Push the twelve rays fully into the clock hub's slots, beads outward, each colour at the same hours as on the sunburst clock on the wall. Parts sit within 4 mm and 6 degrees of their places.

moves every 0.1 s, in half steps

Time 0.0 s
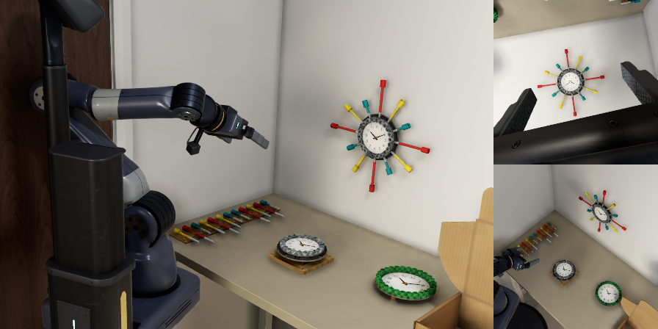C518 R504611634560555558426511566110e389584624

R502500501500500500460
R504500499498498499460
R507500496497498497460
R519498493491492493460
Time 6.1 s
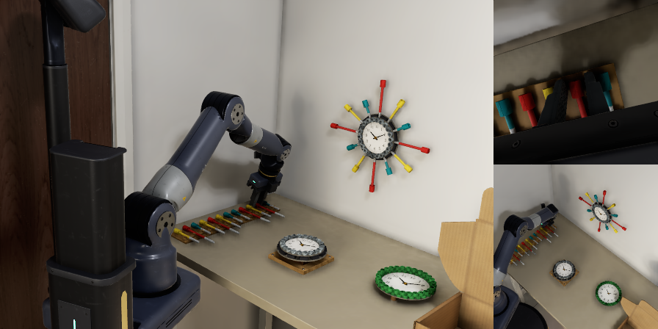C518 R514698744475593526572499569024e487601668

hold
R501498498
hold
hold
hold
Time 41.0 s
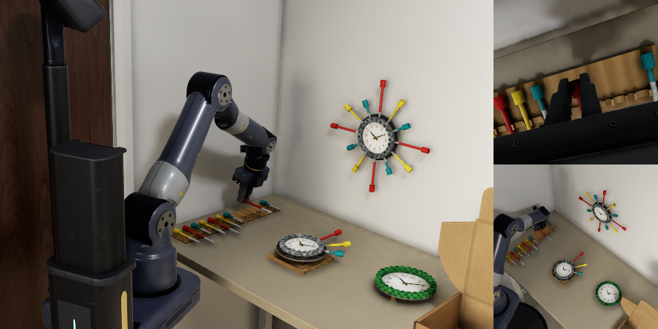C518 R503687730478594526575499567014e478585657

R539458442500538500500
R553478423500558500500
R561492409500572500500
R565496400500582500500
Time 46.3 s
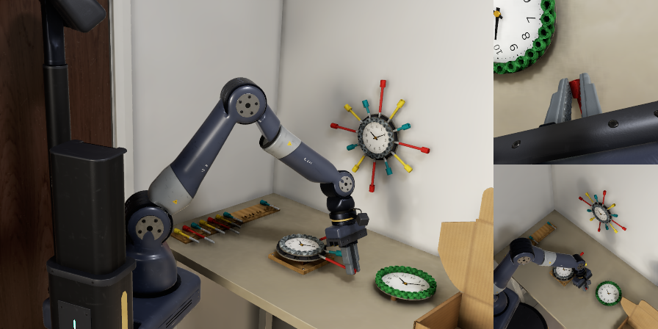C518 R575693621523595477428501431014e499582620

R489498509
R489498509
R489498509
R489498509
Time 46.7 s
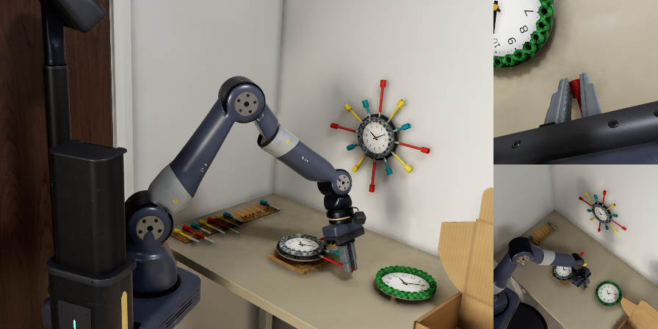C518 R574692622523595477428501431014e498582620

R492500508
R492500506
hold
hold
R493500504501500502511
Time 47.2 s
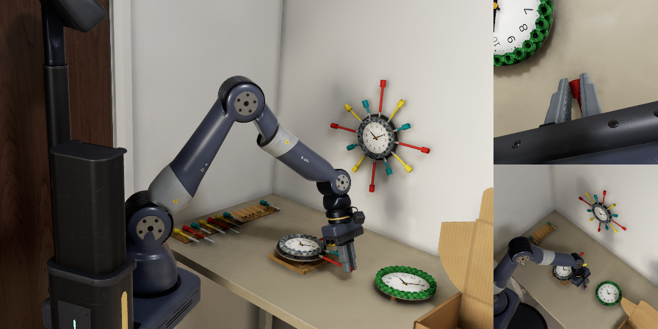C518 R574692623523594477428501431014e498581621

R495500505
R498498501
R501496498500500500500
R501490498
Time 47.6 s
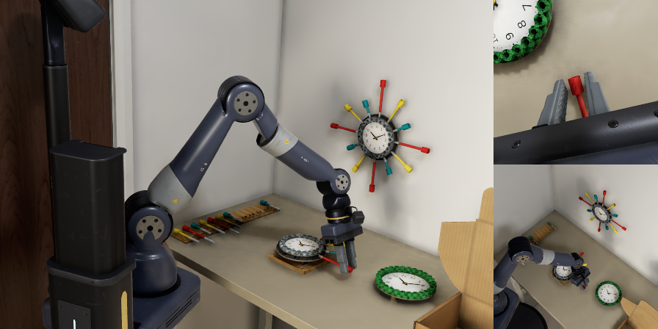C518 R573692623522595477428500431025e498582621

R500482500
R496468501
R490454507
R471452521503500503500
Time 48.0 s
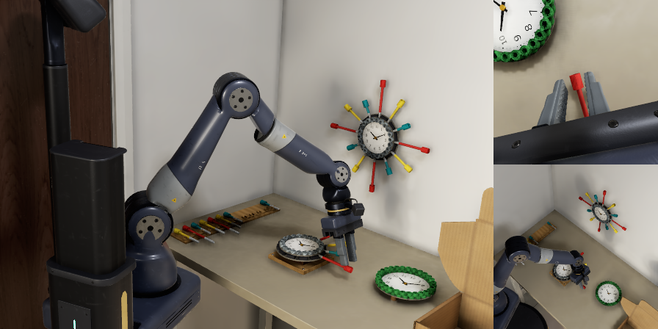C518 R572686624523595477428501431025e494579620

R452462537505500505500
R431476553508500508500
R412490569511500511500
R399496578515500513500
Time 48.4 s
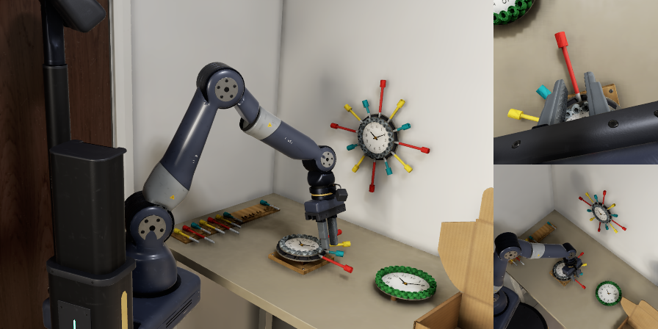C518 R558680635517597483428501430025e484573622

R397500579515500514500
R396500581515500514500
R393500584517500515500
R396500583517500515500
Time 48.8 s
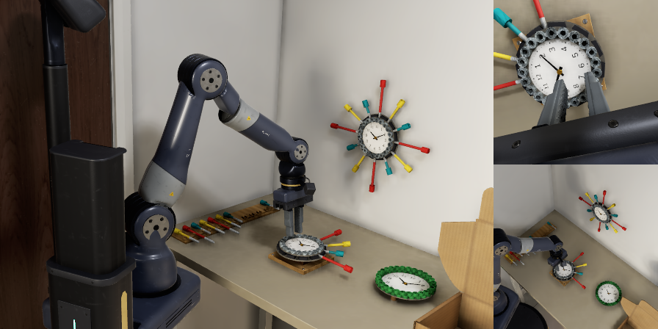C518 R536680653507600494428501430025e474569624

R398500582517500515500
R394500583516500517500
R394500583516500517500
R396502581515500514500
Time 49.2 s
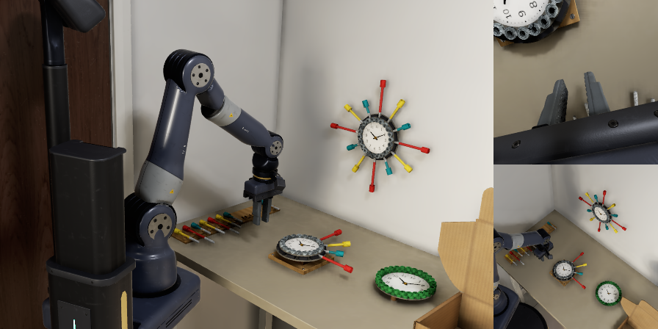C518 R513680670496600505428501430025e466567626

R396502583517500515500
R396506581517500515500
R398512582517502515500
R404520577515502514500
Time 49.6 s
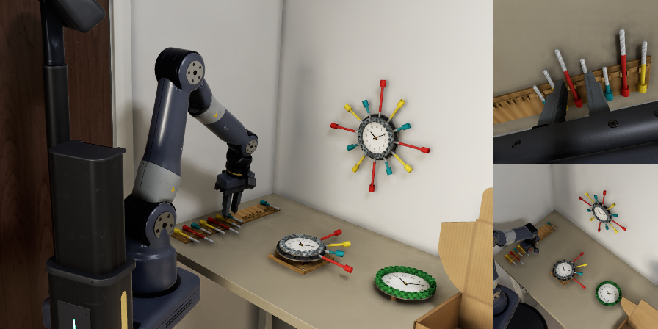C518 R491682688486598516428501431025e461567629

R414526570513500514500
R436526553510500509500
R454524537507500506500
R476514520
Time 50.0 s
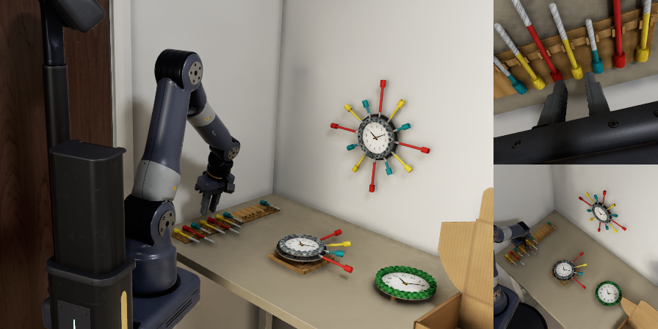C518 R476687700480595522428501431025e461569636

R489508509
hold
hold
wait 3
R502500499
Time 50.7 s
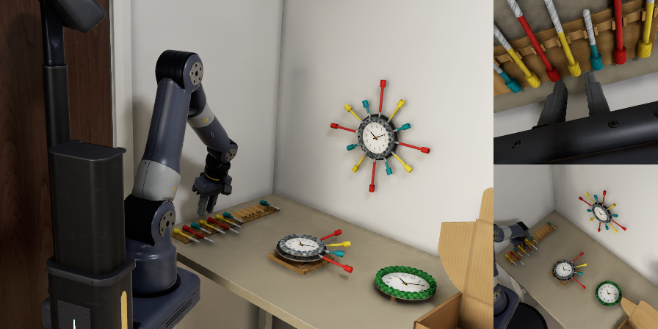C518 R474688701479595523428501431025e461570638

hold
hold
hold
R495516503
R492534506
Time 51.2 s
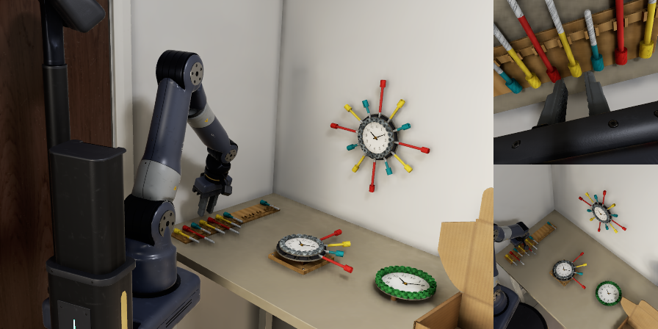C518 R474690702479595523428501431025e461570639

R490540507
R492534506
R495526505
R498516501
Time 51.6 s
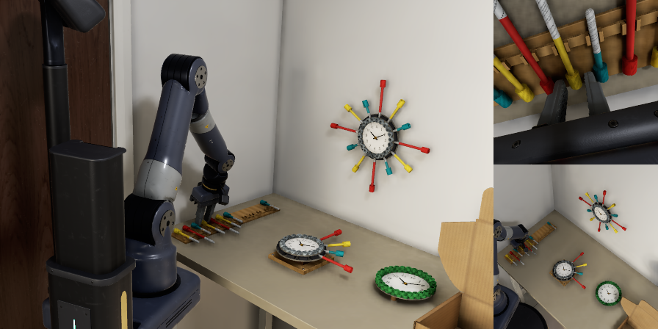C518 R473697703479595523428501431025e463573645

hold
R498500499
hold
hold
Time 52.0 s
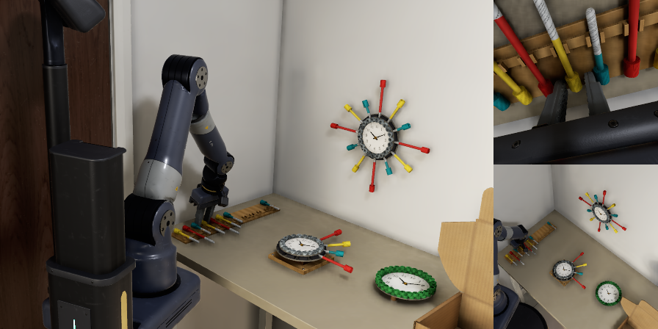C518 R472698703479595523428501431025e463574646

R501500498500500500485
hold
hold
hold
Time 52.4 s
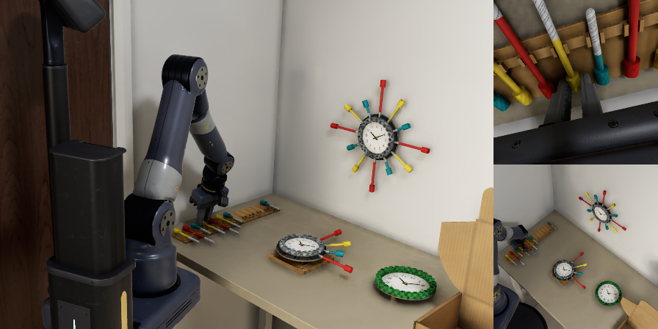C518 R472698703479595523428501431014e463574646

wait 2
R501496498500500500495
R501488498
R501476498
R503456497
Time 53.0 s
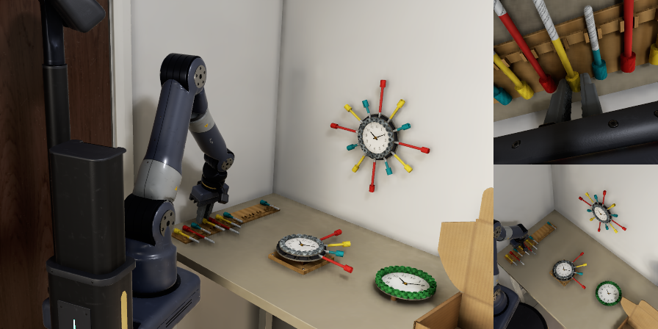C518 R472695703479595523428501431014e463573644

R509440490500496500500
R525440472500484500500
R540448453500468500500
R559466431499446502500
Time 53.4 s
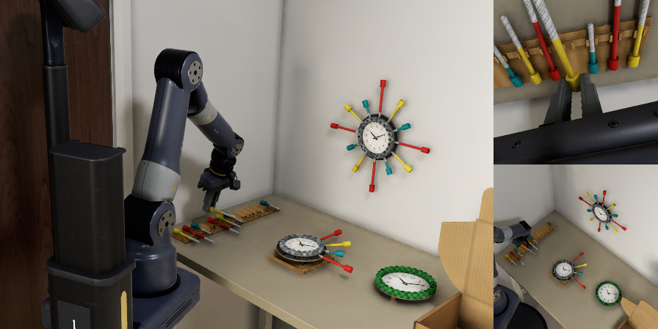C518 R479683696476595519441501420014e461568634

R574486415499430502500
R584496401500416500500
R587500398498410499500
R588500394498406499500
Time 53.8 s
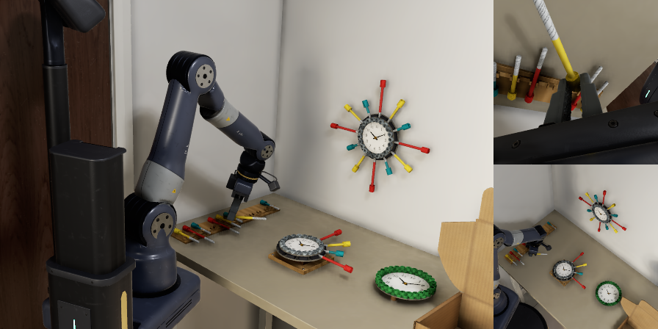C518 R497682675469595501499501400014e468569631

R587502396498408499500
R590500394498406499500
R589500396498406499500
R589502396498406499500
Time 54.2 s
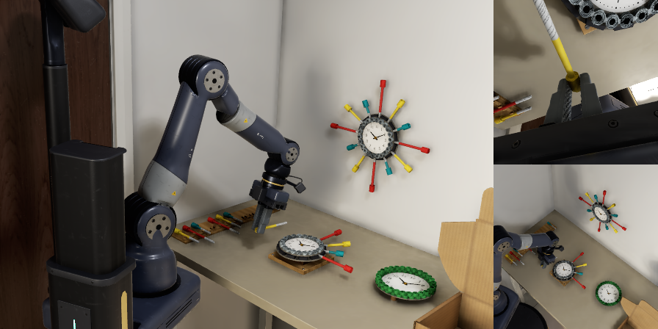C518 R516682652476595481563501423014e476571628

R590502394499404498500
R590500394499404498500
R589500396500406500500
R591502397500410500500
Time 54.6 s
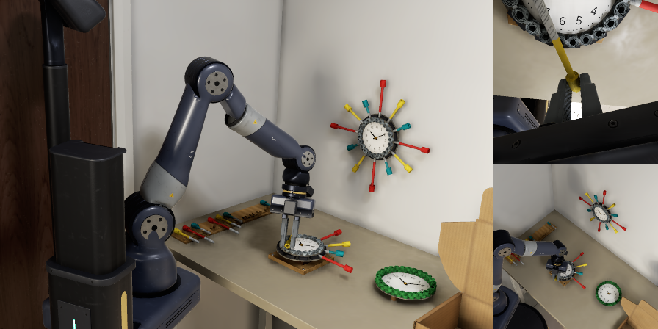C518 R535682630493595471598501481014e479571623

R588502400499422498500
R585504403499438498500
R576508413499456498500
R556520439499474498500
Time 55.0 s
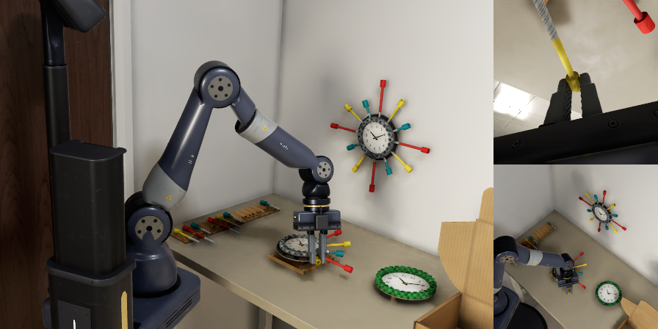C518 R552683610507595470598500521014e484572616

R539530465
R520536489500496500500
R507534504
R500524508
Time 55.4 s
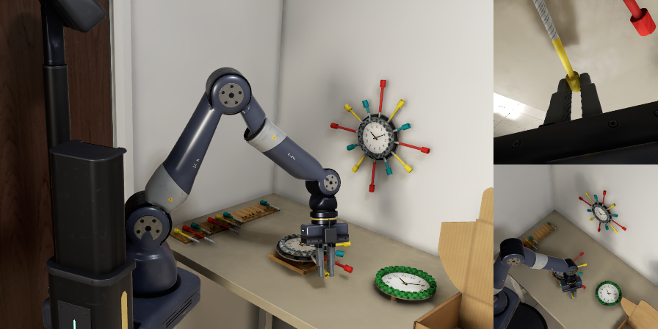C518 R556690608508595470597500524014e491576615

R498514508
hold
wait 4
R498500501
hold
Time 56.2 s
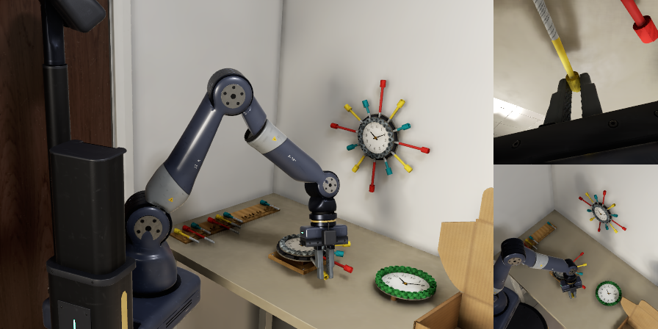C518 R556691609508595470597500524014e492576615

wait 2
R499500502
R498502506
R498502508
R496504507
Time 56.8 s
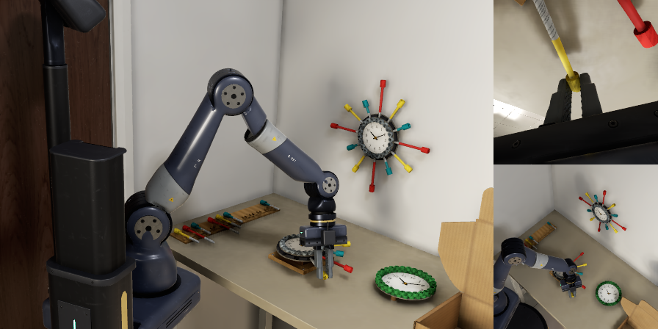C518 R555692610508595470597500524014e492577616

R496506507
R497506510
R497504510
R497502510
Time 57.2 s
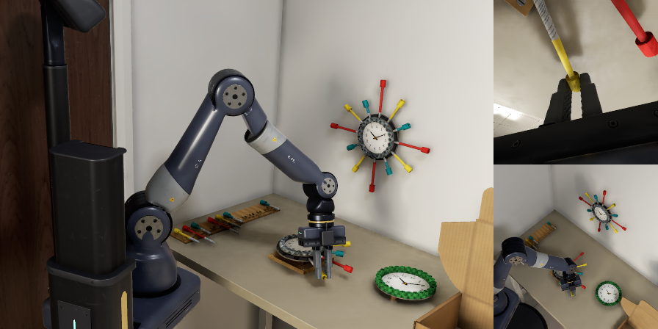C518 R555693612508595470597500524014e492577617

R495500511
R495500511
R497500512
R496500513
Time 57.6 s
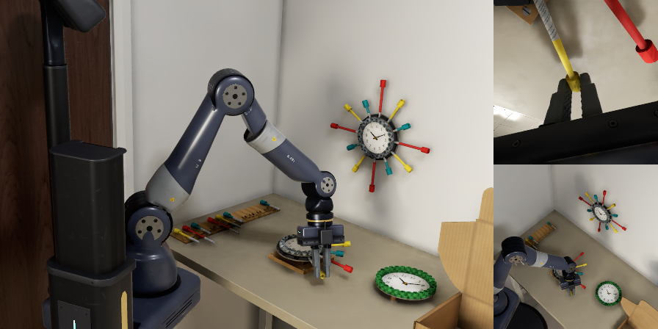C518 R554693614508595470597500524014e492577618

R496498513
R494498513
R496498515
R496498515
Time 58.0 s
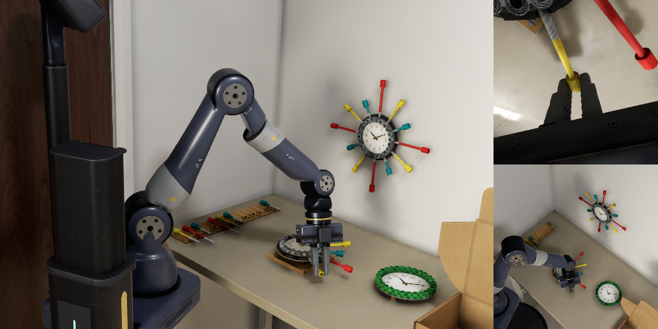C518 R554693616508595470597500524014e492577619

R496498513
R496498513
R496498513
R497500512
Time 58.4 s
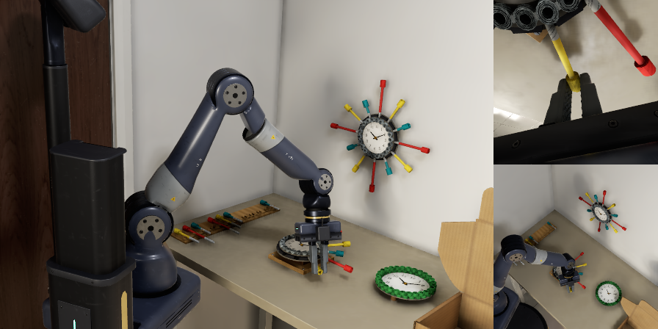C518 R553693619508595470597500524014e492577620

hold
hold
R500500500500500500500
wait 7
R500500500500500500510
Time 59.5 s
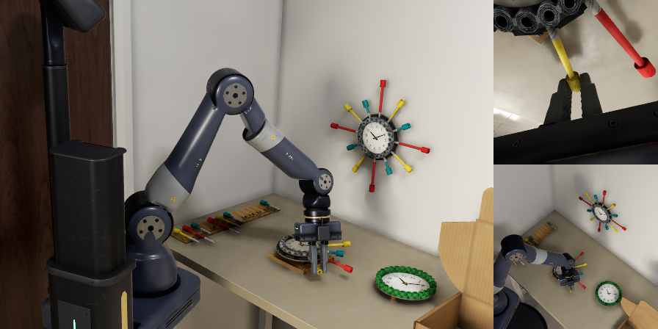C518 R553693619508595470597500524014e492577620

R499498502
R497498503
R497498503501500498500
hold
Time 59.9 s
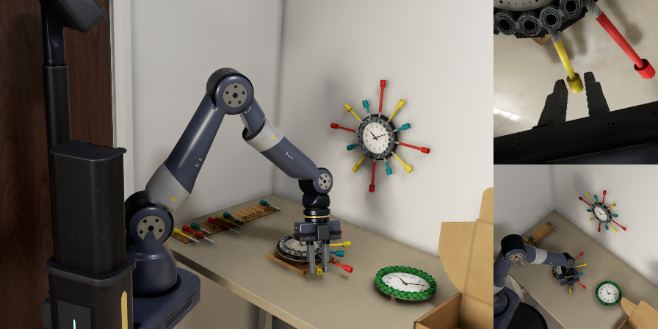C518 R553693620508595470597500524024e491577621

hold
R499500498
R499494498
R501486498
R498470501500502500500
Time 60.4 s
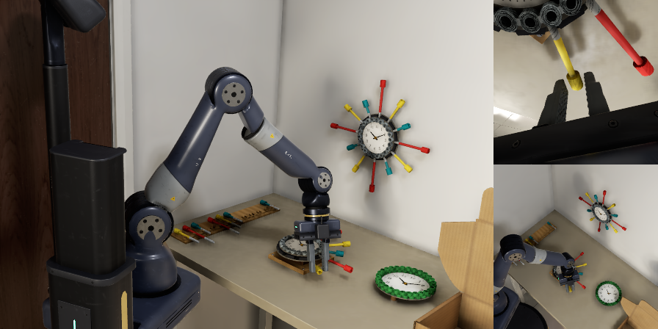C518 R553691619508595470597499524024e491576620

R493456504
R481452516503510497500
R465458530507524496500
R445472549510542494500
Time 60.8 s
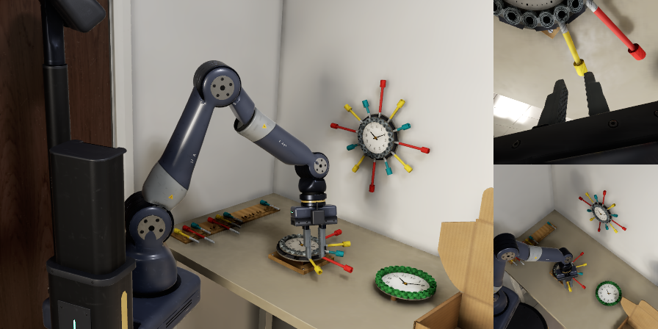C518 R549682623507596472599497515024e483572619

R430486564515558492500
R419496573517570490500
R412498577519580493500
R412500579518582495500
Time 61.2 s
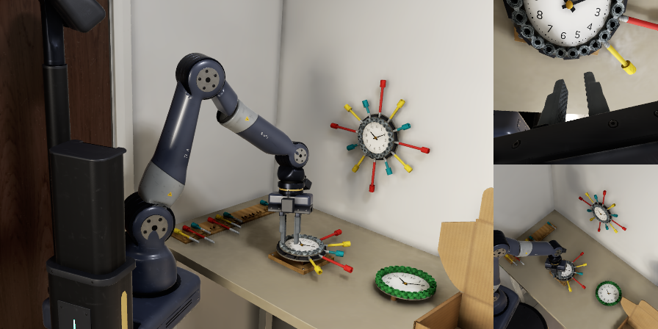C518 R532680638502598482593492465024e473568621

R409500581518584497500
R409502581515586500500
R411502581513586504500
R412500579513584506500
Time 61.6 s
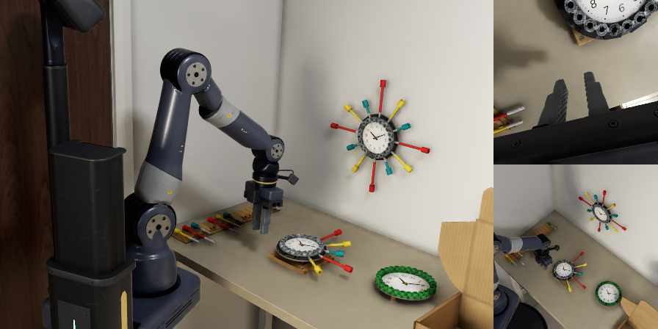C518 R513681656495600494554498416024e465566622

R411500581512586508500
R412500579511586511500
R411502581509586513500
R411506581506584516500
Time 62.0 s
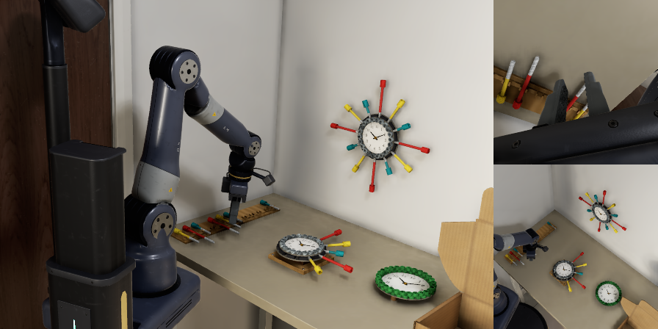C518 R493681673488599507493506400024e459565623

R411510581507582519500
R414518578505578520500
R422524570503568519500
R438526558502550515500
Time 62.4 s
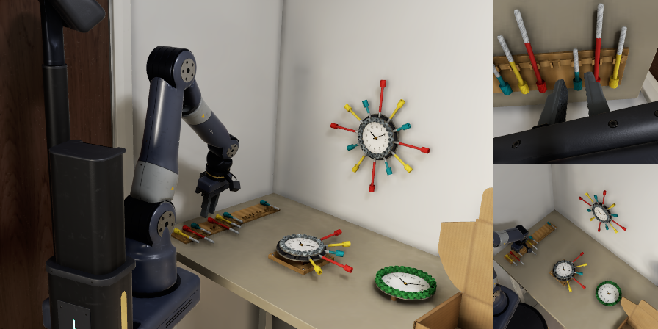C518 R475684689481597518440504420024e457566628

R455524542503534511500
R475518524502518507500
R489510509
R497504503
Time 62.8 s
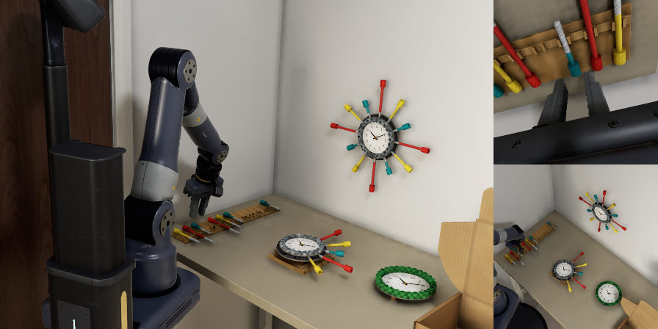C518 R468688695480595522428501431024e457568633

hold
hold
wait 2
R502500499
hold
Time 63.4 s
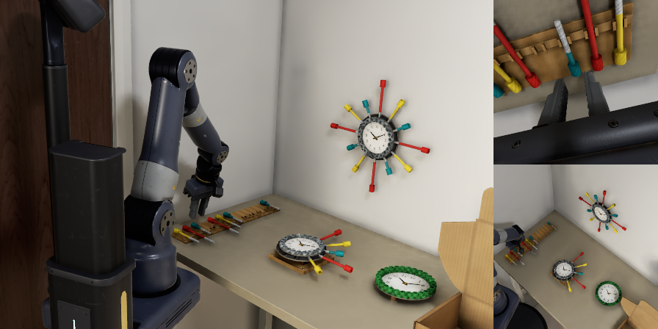C518 R469688696479595523428501430024e457568633

hold
R495518503
R492534506
R492540508
